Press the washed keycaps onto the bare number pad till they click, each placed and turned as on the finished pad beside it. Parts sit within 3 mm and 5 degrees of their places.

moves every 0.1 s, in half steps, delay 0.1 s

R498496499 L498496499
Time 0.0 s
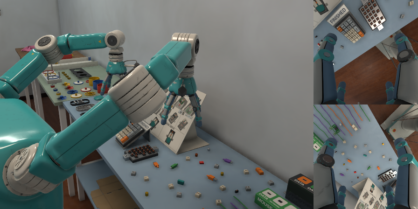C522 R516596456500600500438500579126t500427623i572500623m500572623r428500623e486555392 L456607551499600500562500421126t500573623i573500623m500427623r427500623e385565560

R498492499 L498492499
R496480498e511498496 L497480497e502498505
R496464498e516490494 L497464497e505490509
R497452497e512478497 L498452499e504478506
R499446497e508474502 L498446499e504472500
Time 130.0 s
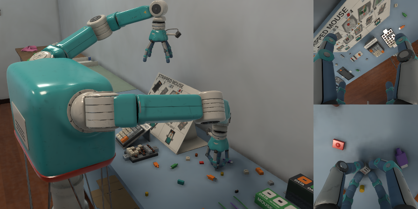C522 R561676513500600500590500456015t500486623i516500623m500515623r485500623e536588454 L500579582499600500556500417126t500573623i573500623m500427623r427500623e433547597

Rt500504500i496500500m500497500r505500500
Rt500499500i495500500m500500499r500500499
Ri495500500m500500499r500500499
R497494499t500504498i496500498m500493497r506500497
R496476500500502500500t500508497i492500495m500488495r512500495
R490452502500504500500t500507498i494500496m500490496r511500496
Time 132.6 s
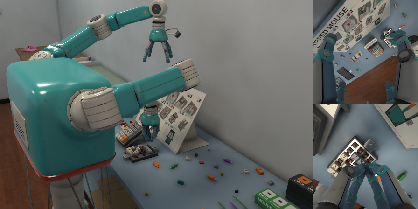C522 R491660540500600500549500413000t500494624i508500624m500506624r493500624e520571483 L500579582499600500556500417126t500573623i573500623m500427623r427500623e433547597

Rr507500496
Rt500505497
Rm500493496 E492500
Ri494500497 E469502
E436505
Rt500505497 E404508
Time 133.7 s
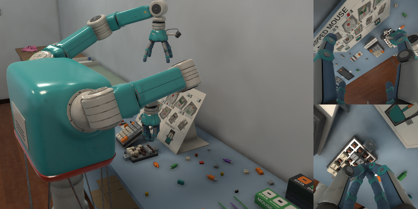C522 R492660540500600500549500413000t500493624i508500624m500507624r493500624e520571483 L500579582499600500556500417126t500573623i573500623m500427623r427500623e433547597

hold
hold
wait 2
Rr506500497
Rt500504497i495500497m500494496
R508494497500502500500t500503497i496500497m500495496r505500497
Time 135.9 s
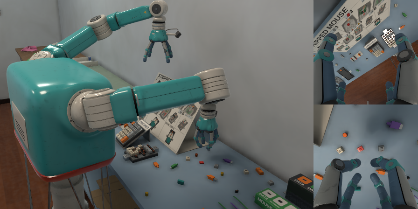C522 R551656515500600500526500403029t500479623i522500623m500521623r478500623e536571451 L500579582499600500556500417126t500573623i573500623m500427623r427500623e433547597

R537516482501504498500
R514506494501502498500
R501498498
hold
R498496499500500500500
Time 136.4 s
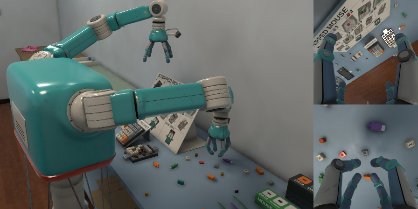C522 R560660511500600500521500402029t500479623i522500623m500521623r478500623e537576449 L500579582499600500556500417126t500573623i573500623m500427623r427500623e433547597

R500502500500508500500
R501512503500526500500
R500524504500546500500
R501536507500564500500e494516522
R501540507500566500500
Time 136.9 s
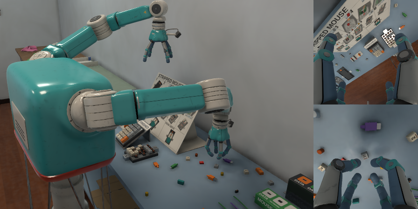C522 R560665512500600500496500400029t500479623i522500623m500521623r478500623e537577451 L500579582499600500557500417126t500573623i573500623m500427623r427500623e433547597

R500538504501552498500
R499536502501534498500
R500532500500516500500
R498522499
R498510499
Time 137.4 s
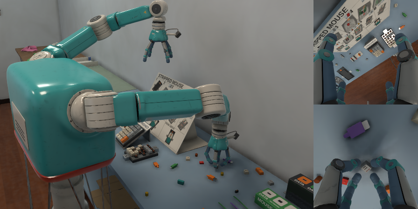C522 R561675513500600500461499408029t500479623i521500623m500521623r478500623e536584456 L500579582499600500556500417126t500573623i573500623m500427623r427500623e433547597

hold
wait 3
R501496498t500504500i496500500m500496500r504500500
hold
R501496498t500505500i495500500m500495500r505500500
Rt500505500i495500500m500495500r505500500
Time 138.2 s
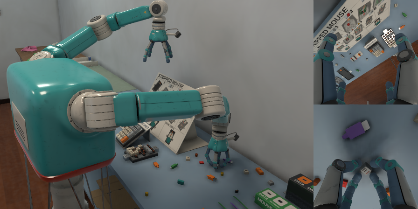C522 R561676513500600500462500408024t500481623i519500623m500519623r481500623e536585456 L500579582499600500556500417126t500573623i573500623m500427623r427500623e433547597

Rt500504500i495500500m500495500r505500500
Rt500505500i495500500m500495500r505500500
Rt500505500i495500500m500495500r505500500
Rt500505500i495500500m500495500r505500500
Rt500501499i498500499m500497499r503500499
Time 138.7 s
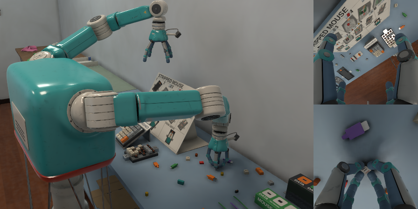C522 R561676513500600500462500408012t500487623i513500623m500514624r486500624e536585456 L500579582499600500556500417126t500573623i573500623m500427623r427500623e433547597

R498498499t500505497i493500496m500492495r508500496
R498494499t500507496i489500494m500488493r511500494
R497472501500502500500t500507496i490500494m500489494r510500494
R490446502501506498500m500490495
R465432512501514498500i491500495
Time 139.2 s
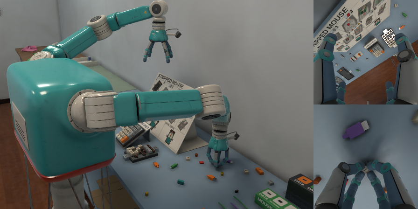C522 R561674513500600500461500408010t500488623i512500623m500512623r488500623e536583456 L500579582499600500556500417126t500573623i573500623m500427623r427500623e433547597

R440432522500520500500
R418456532500524500500
R404482538500526500500
R399494540500526500500
R399496540502526501500
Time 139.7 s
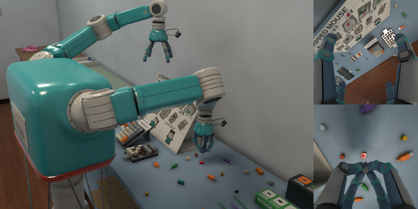C522 R543661520501600500445500417010t500488623i512500623m500512623r488500623e534571458 L500579582499600500556500417126t500573623i573500623m500427623r427500623e433547597

R399496540502526501500e475482552
R400496538500526500500e470484559
R399496540500526500500e465486559
R399496540500526500500
R400496541500528500500
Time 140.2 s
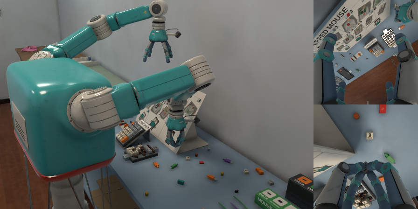C522 R516661531500600500426500433010t500488623i512500623m500512623r488500623e527566473 L500579582499600500557500417126t500573623i573500623m500427623r427500623e433547597

R401494539502526501500
R416494533502522501500
R438496523500516500500
R467498513500508500500
hold
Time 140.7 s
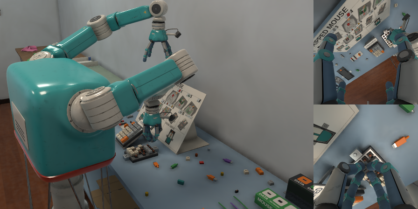C522 R492660541500600500413500450010t500488623i512500623m500512623r488500623e516565487 L500579582499600500556500417126t500573623i573500623m500427623r427500623e433547597

hold
hold
R501512498500502500500
R503528499
R504530497
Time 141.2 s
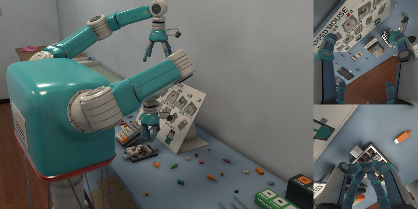C522 R491661541500600500413500451010t500488623i512500623m500512623r488500623e515566487 L500579582499600500556500417126t500573623i573500623m500427623r427500623e433547597

R503524499
R500520500
R498516499
R499508497
hold
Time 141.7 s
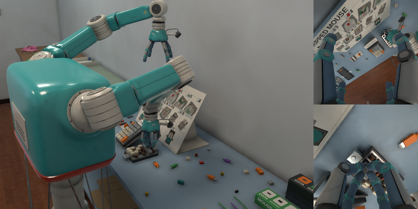C522 R492669541500600500412500452010t500488623i512500623m500512623r488500623e515571489 L500579582499600500556500417126t500573623i573500623m500427623r427500623e433547597

hold
hold
R500498500
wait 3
R498496499t500503498i496500498m500495497r505500497
Rt500501500i499500500m500499500r501500500
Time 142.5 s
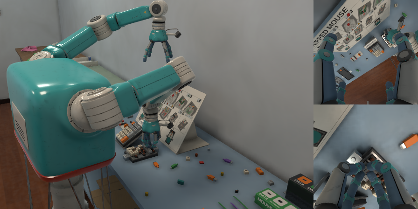C522 R492669541500600500412500452010t500488623i512500623m500512623r488500623e515571489 L500579582499600500556500417126t500573623i573500623m500427623r427500623e433547597

Rt500499500i501500500m500502500r499500500
Rt500497500i503500500m500503500r497500500
Rt500496500i504500500m500504500r496500500
Rt500494500i506500500m500506500r494500500
Rt500495500
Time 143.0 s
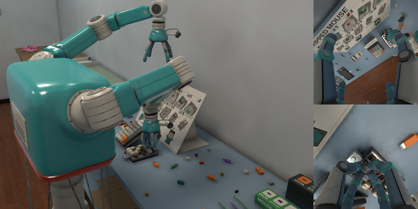C522 R492669541500600500412500452016t500485623i515500623m500515623r485500623e515571489 L500579582499600500556500417126t500573623i573500623m500427623r427500623e433547597

Ri504500500
hold
Rt500499500r499500500
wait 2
R499490497500496500500t500505500i495500500m500495500r505500500
R499484497500490500500
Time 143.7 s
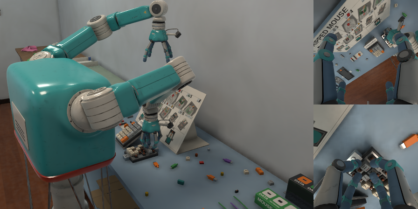C522 R492669541500600500412500452026t500480623i520500623m500520623r480500623e515571489 L500579582499600500556500417126t500573623i573500623m500427623r427500623e433547597

R498486499t500505500i495500500m500495500r505500500
Rt500505500i495500500m500495500r506500500
R498496499t500505500i495500500m500495500r505500500
Rt500505500i495500500m500494500r506500500
R498502499t500503498i495500497m500494497r506500497
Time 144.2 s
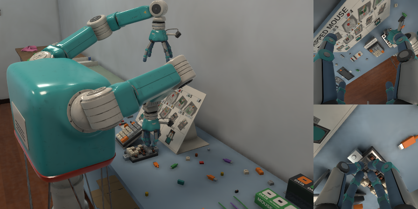C522 R492667541500600500415500448012t500487623i513500623m500513624r487500624e515570488 L500579582499600500556500417126t500573623i573500623m500427623r427500623e433547597

R498508499t500514492i479500487m500479487r522500487
R498510499t500505498i492500496m500492496r508500496
R500508500t500506497i490500495m500490494r510500494
R500504500500506500500t500500501i499500500m500498499r502500499
R499502497500510500500m500498499r502500499
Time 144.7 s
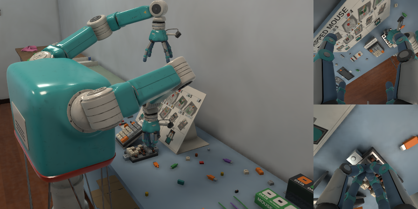C522 R492669541500600500415500448001t500493622i507500621m500507621r493500621e515572489 L500579582499600500556500417126t500573623i573500623m500427623r427500623e433547597

R499508497t500504498i494500497m500493497r507500497
R499516497500502500500t500513492i482500489m500482489r518500489
R499524497t500502499i498500499m500498499r502500499
R499526497t500509495i489500493m500488493r512500493
R500528496t500516490i480500486m500480486r520500485
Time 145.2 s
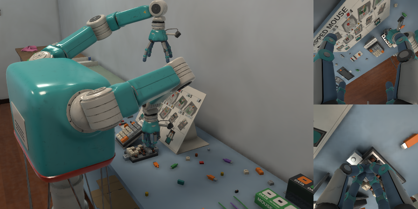C522 R492670541500600500412500452000t500493622i506500621m500506621r494500621e515572489 L500579582499600500556500417126t500573623i573500623m500427623r427500623e433547597

Rt500519487i476500481m500475481r524500481
Rt500520486i474500479m500473479r526500479
Rt500520485i474500478m500473478r527500478
R498522495t500520485i474500478
R498504495t500513490i482500486m500481486r518500486
R503480495497494501500t500498499i500500498m500499498r500500498
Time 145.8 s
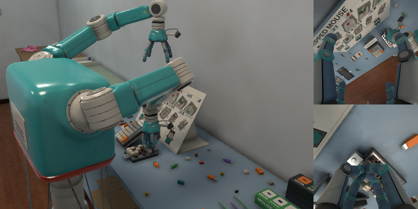C522 R492670542500600501412500452000t500494621i505500620m500506620r495500620e515572489 L500579582499600500556500417126t500573623i573500623m500427623r427500623e433547597

R521454488500472500500t500486502i514500503m500513503r486500503
R542436482500452500500t500486502i515500503m500515503r485500503
R562448477500444500500t500489502r487500503
R580464472500442500500
R586474468498440499500
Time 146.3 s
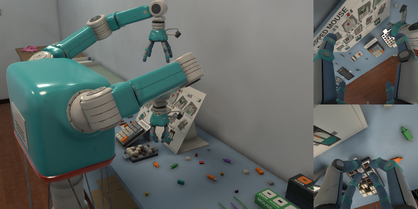C522 R503659537500600500435500424026t500480623i519500623m500520623r481500623e521566481 L500579582499600500556500417126t500573623i573500623m500427623r427500623e433547597

R588476469498440499500m500501500
R585482470500440500500
R583490471500442500500
R569504476498452499500
R549512481498466499500
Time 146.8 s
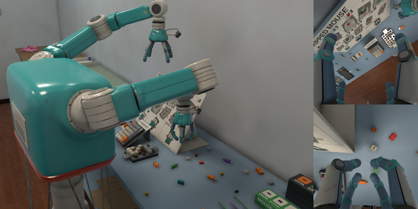C522 R527655529500600500484500401029t500479623i521500623m500521623r479500623e531567466 L500579582499600500556500417126t500573623i573500623m500427623r427500623e433547597

R523508489500482500500
R506500496
R498498499500498500500
R497498501
hold
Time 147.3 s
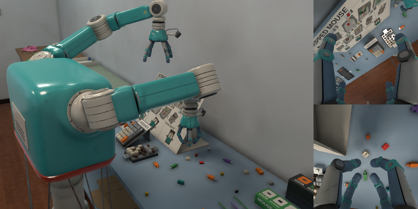C522 R532657528500600500496500400029t500479623i521500623m500521623r479500623e532570463 L500579582499600500556500417126t500573623i573500623m500427623r427500623e433547597

R498498499t500504500i496500500m500496500r504500500
R498508499t500505500m500495500r505500500
R498522499t500505500i496500500r505500500
R498536499t500505500i495500500m500495500r505500500
R500546500t500505500m500495500r505500500
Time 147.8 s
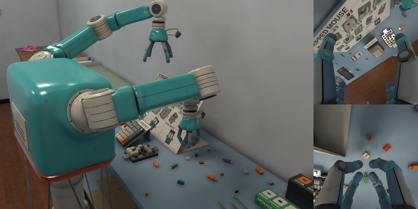C522 R532661528500600500496500400020t500484623i517500623m500517623r483500623e532572464 L500579582499600500556500417126t500573623i573500623m500427623r427500623e433547597

R498548499t500505500i495500500m500495500r505500500e497530512
R499542497t500505500i495500500m500495500r505500500e496524513
R499528497i495500500m500495500r505500500
R498518499t500504498i494500497m500493497r507500497
R500512500t500514492i480500488m500480487r520500487
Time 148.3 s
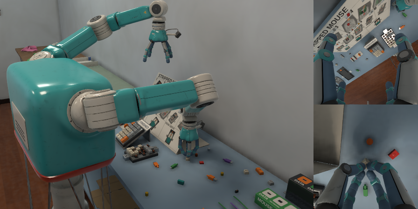C522 R532672528500600500496500400006t500491623i511500623m500510623r490500624e531579467 L500579582499600500557500417126t500573623i573500623m500427623r427500623e433547597

R498510499t500500501i499500500m500499500r501500500
R498504499t500498502m500502502
Rt500498501r498500502
R498498490
R496500480
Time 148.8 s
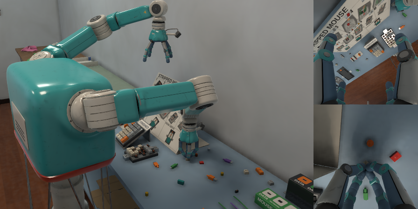C522 R532674528500600500496500400004t500491623i509500623m500509623r492500623e531581467 L500579582499600500556500417126t500573623i573500623m500427623r427500623e433547597

R495500478
R497498479
R498494486
R499488493r499500500
R498488499
